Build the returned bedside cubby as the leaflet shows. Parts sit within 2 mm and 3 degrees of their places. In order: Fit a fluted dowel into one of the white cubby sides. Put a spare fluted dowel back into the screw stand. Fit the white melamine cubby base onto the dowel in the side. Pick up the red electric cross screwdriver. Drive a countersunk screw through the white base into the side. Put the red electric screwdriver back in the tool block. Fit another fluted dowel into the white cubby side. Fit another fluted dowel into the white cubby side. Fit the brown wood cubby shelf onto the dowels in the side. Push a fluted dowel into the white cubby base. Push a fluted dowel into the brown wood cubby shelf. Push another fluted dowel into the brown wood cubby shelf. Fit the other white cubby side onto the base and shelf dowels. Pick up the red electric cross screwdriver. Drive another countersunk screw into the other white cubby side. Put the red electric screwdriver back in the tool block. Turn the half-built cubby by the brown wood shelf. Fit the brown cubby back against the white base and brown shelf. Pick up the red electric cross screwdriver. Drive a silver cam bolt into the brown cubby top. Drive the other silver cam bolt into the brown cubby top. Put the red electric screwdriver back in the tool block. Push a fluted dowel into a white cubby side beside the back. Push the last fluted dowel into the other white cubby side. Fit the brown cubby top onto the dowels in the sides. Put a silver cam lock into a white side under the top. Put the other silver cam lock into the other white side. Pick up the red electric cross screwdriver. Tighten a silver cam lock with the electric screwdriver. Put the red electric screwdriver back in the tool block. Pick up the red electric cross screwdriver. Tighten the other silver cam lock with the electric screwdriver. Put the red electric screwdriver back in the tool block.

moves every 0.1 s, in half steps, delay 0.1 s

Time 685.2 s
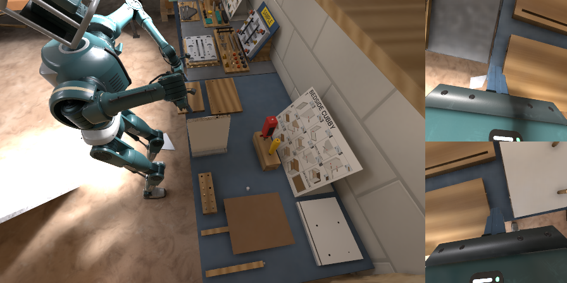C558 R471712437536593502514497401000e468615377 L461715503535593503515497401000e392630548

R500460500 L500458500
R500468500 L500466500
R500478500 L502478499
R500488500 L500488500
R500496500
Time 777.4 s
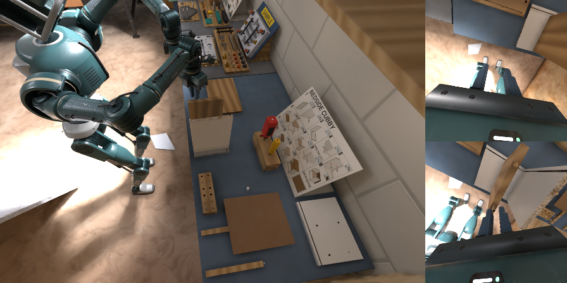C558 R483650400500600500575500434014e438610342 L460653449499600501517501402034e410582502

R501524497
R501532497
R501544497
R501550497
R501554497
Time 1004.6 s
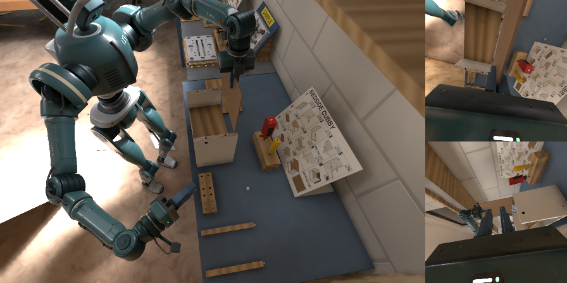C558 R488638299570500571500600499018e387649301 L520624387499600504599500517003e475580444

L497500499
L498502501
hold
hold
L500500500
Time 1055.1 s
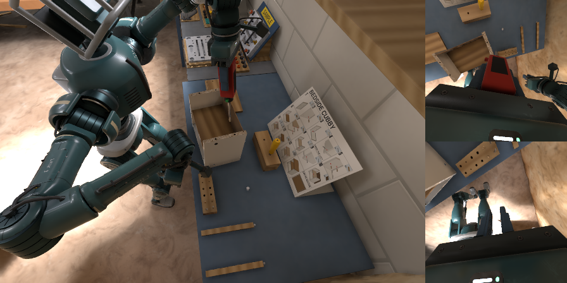C558 R477651320483598501492500400018e428594272 L514599372509598484473487405042e479570446

B498536541
B498535539
B499533537
B500530534
B500526530
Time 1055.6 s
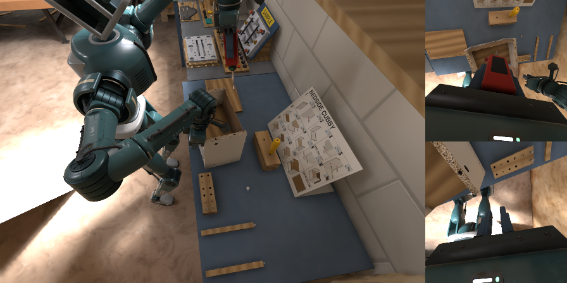C558 R488651350483598498506500400018e446594296 L518599408512598485487487402042e472570475

B499523526
B499519522
B500515517
B500511512
B500506507
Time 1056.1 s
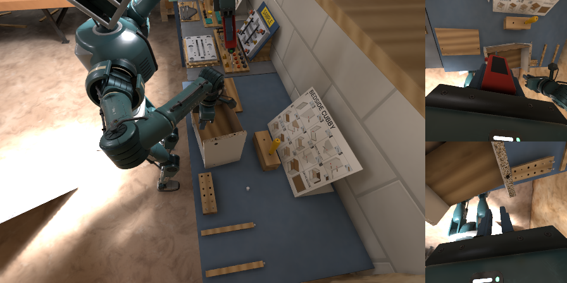C558 R492651366483598497514499401018e455594309 L517599425513598486494487401042e466570490

hold
hold
hold
hold
hold
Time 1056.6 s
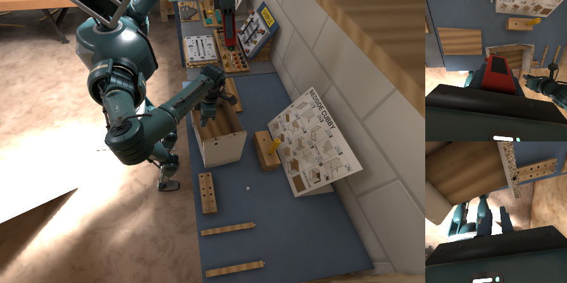C558 R492651367483598497514500401018e455594309 L517599426513598486495487401042e466570490

hold
hold
R500500506499500498512 L501504502500502500500
R502500516501500497500e510502504 L503514503500504500500
R505500539501500493500e524502512 L508536510503508501500
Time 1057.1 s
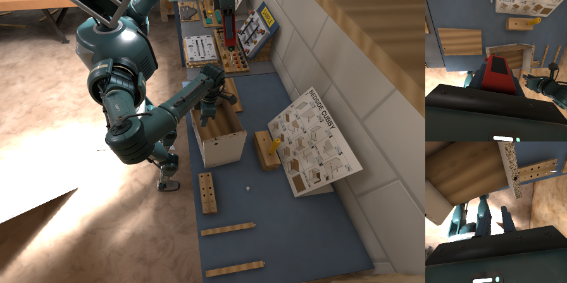C558 R492651370484599498514500401030e456594310 L518602427512598486493487401042e467571491

R509502561502500488500e537494524 L514558514505514502500
R512502585502500484500e549476541 L521580520506518504500
R515500602503500480500 L524592523508522503500
R518500609503500480500 L525600525508524503500
R516500610503500480500 L525602525508524503500
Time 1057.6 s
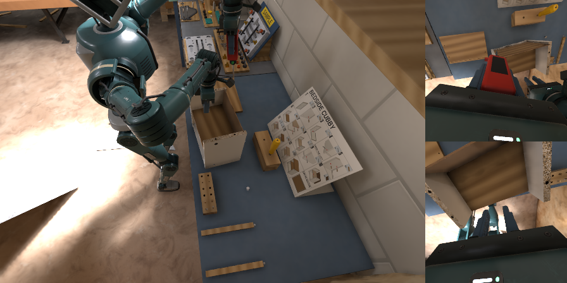C558 R495651392499600499514499401030e469587323 L523623432507599490477492403042e473581496

R516500610504500479500e551456585 L525602525509524505500
R517500612504500479500e546458594 L524602523508526503500
R518500611504500477500e542464600 L524600523508524503500
R518500611504500477500e534468603 L522598523508522503500
R518498611504500479500e527472606 L519592520507520501500
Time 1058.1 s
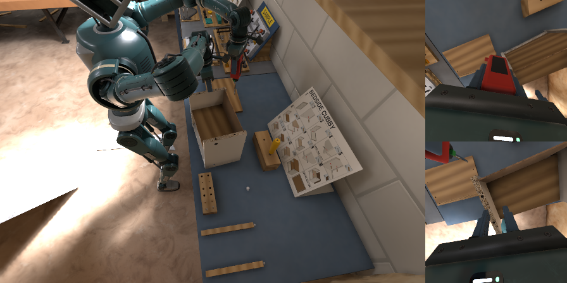C558 R499651422518598502514499401030e482576349 L529651438501600497455498411042e479595497

R518498611504498479500e521478608 L515580516505516502500
R517500607504498477500e514486606 L509560507503510501500
R517506603504500479500e507492605 L503542503
R516524588503500481500 L501522502
R512544568503500486500 L501508502500500500500
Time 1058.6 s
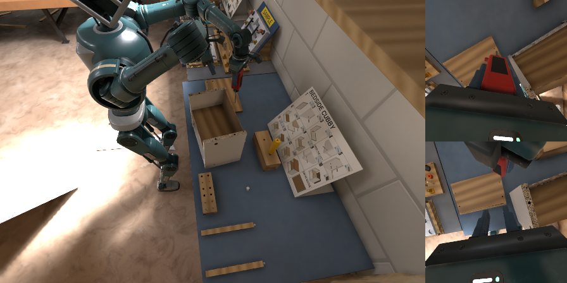C558 R503654450535594505515499401030e485574378 L532667441500600499448499415042e481603497

R509570544503500490500
R507592523501500493500
R505604513e517546549
R504606511500498496500e515550548
R504608511e517560547
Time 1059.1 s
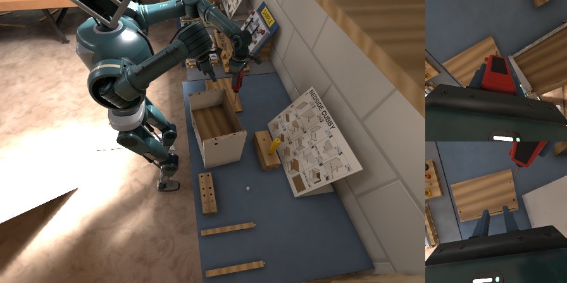C558 R504679458540591506515500401030e490585393 L532667441500600499448499415042e481604497

R502606510501500497500
R499598509501500497500e519580527
R501586508e522590506
R502560506e516574498
R501536502e509548496
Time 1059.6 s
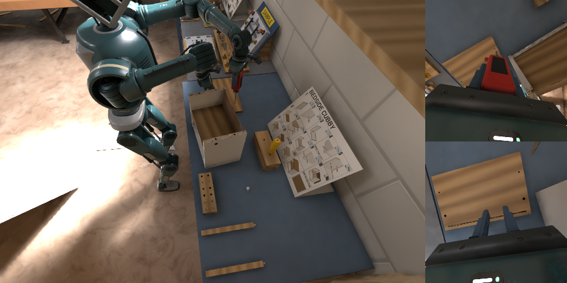C558 R504703461541591506515500401030e495606399 L532667441500600499448499415042e481604497

R500514500
R498504501
hold
R500500500
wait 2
R498498501 L501496502
R496494501 L500492504
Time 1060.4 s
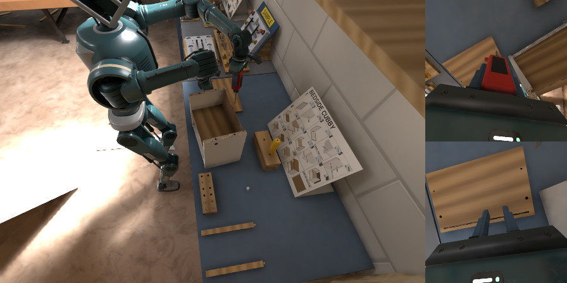C558 R504705461542591506515500401030e495609399 L532667441500600499448499415042e481604497

R492482501 L499480509
R486470501 L499468513
R477454503 L499454520
R469438504 L500444526
R465424499e490446491 L500440528
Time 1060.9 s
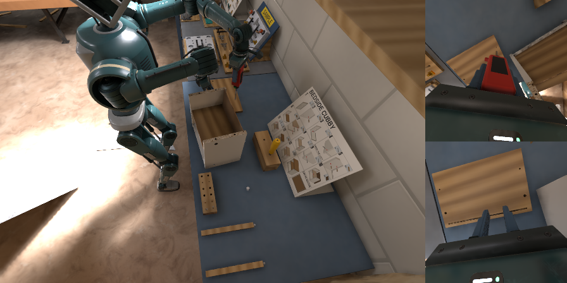C558 R500696461542591506515500401030e494602398 L532659444500600499448499415042e479599500

R462414496e487438488 L500442526
R464406486e486436475 L500452522
R469404476e485434463 L500466515
R474406467 L501482508
R479406459 L500490504
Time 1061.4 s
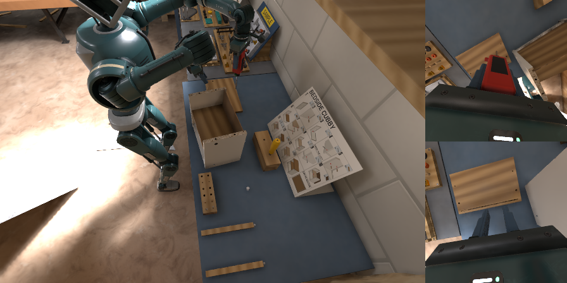C558 R491672457542591507515500401030e490585389 L532647450500600499448499415042e477594503

R484412448
R492418441
R499430432501502502500
R506444422
R515462412500500504500e477492393
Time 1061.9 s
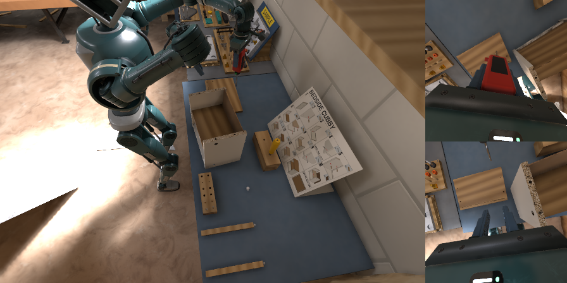C558 R489650441542591507515501401030e486575366 L532647451500600499448499415042e477594504

R521476408498500505500
R525484402498500505500
R528490396498500505500
R531494393498502505500
R531496395500502504500e444542393
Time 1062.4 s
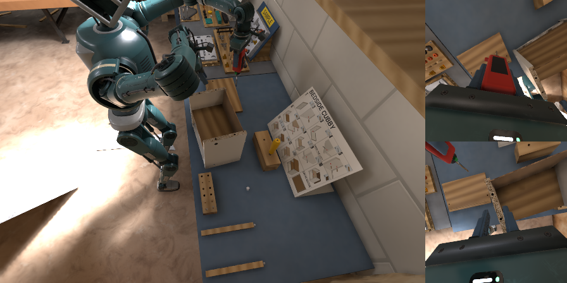C558 R496645415538592506515500401030e477582334 L532647451500600499448499415042e477594504

R531496399500500504500 L500498500
R529494405
R524496415497500503500
R521496429497502503500
R517496450
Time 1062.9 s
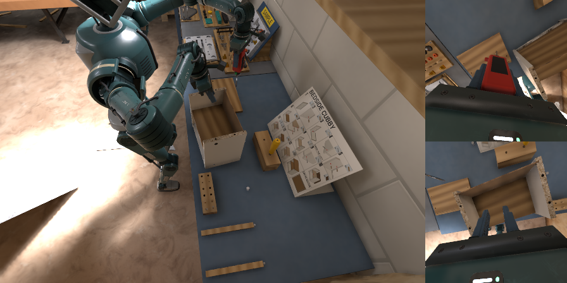C558 R504643390535594506515501401030e462595313 L532647450500600499448499415042e477594504

R510498466
R505498481500500500500
R503500490
R501500497
hold
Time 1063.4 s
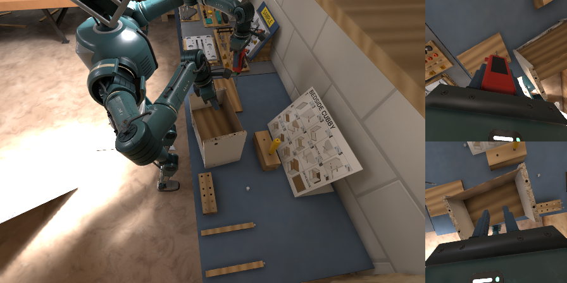C558 R506643383534594506515500401030e459598310 L532647451500600499448499415042e477594504

hold
B500499499
B500496495
B500491490
B500486485
B500482480
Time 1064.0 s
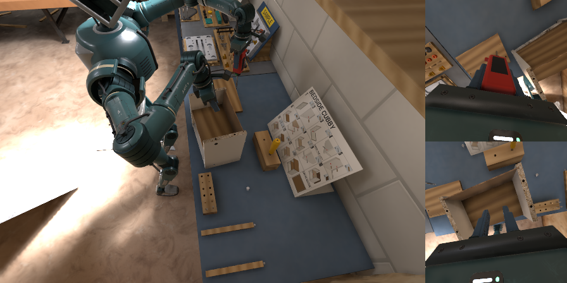C558 R505643379534594504513500401030e456597305 L533647446500600499446499416042e480594498

B500478475
B499475471
B499471468
B499469465
B499466462
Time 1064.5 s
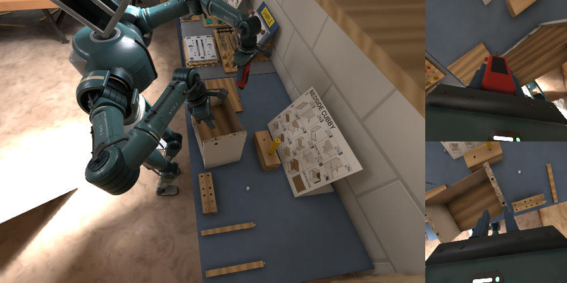C558 R501643355535594501502500400030e443597286 L535647418500600499438499422042e488594475

B499464460
B499463459
B499463458
B499463457
B499463458
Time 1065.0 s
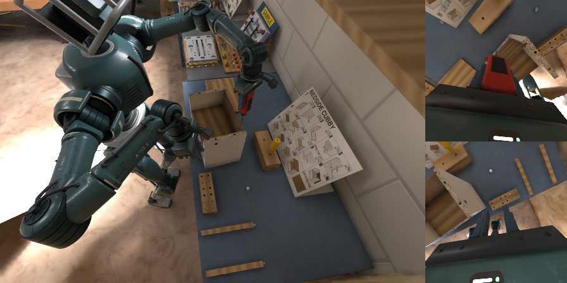C558 R488643317534594495485500401030e421598261 L532647374500600499425499434042e496594440

B499464460
B499466461
B499468463
B499470467
B499473471
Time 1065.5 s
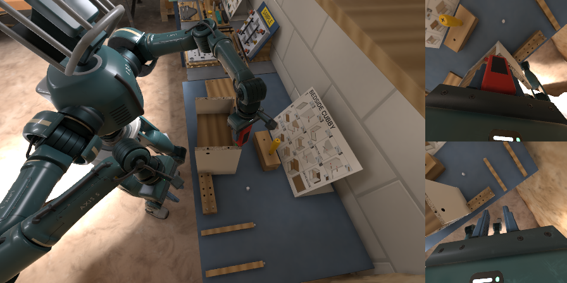C558 R472643287533594490471500404030e399598242 L524647338500600502417501445042e497594408

B500477474
B500482478
B500486483
B500490489
B500494494
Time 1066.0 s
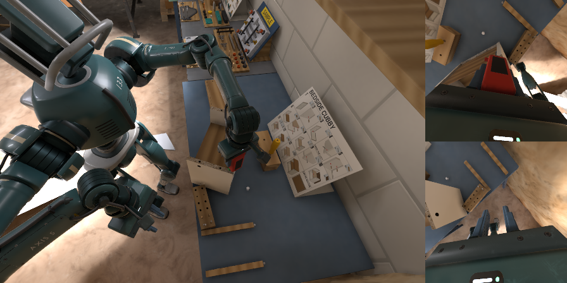C558 R462643273532594488464500407030e386598233 L518647320500600502413501451042e496594391

hold
hold
hold
hold
hold
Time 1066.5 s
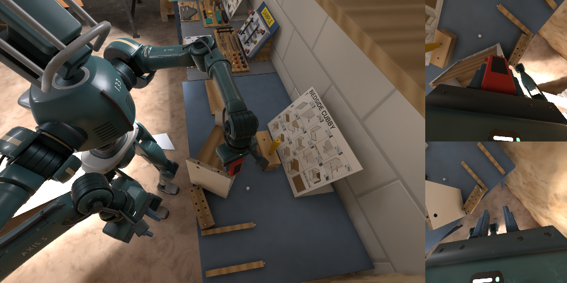C558 R462643273532594488464500407030e385597233 L518647319500600500413500451042e497594391

L499498498500500500500
L497498497
L493500494498496501500
L483504483498490501500
L465510467499480503500
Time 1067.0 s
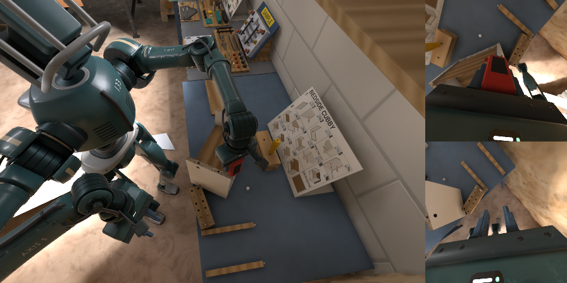C558 R462643273532594488464500407030e385597233 L517647318501600502415502448042e496593390

L443520448497470503500
L428530434498460505500
L422544428499458507500
L423556430499460509500
L431572439499466509500
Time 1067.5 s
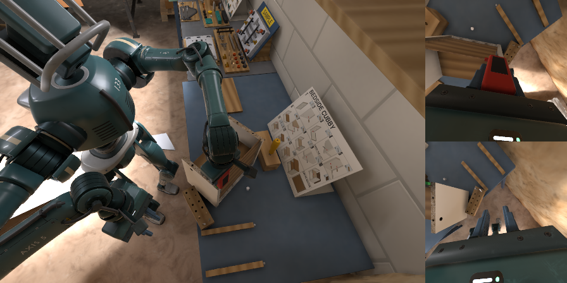C558 R461643273533594487464500407030e385597233 L504647305503600502435503424042e490593377

L447588452500476511500
L509502496501502502500
hold
L503504497
hold
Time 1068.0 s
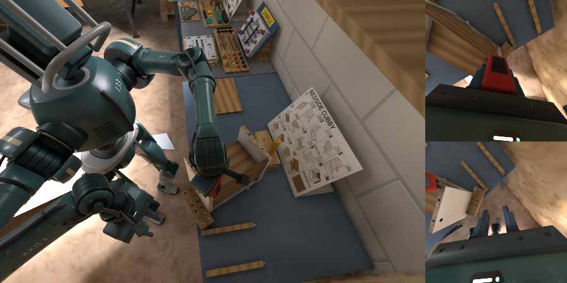C558 R462643272532594488464500407030e385598233 L501648300503600501441503419042e488593375

hold
hold
R500502500 L503496501
L506496498502500499500
L512494493
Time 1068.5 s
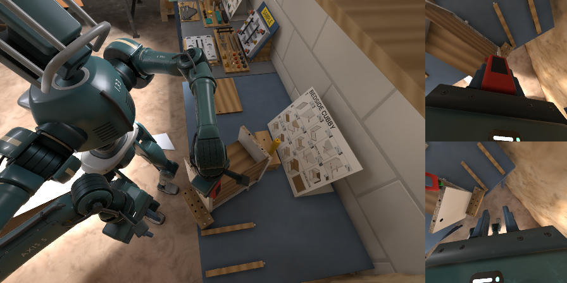C558 R462643272532594488464500407030e385597233 L501647301502600502441503419042e488593374

L519494488
L522488489
L520478490
L516456491
L508438493
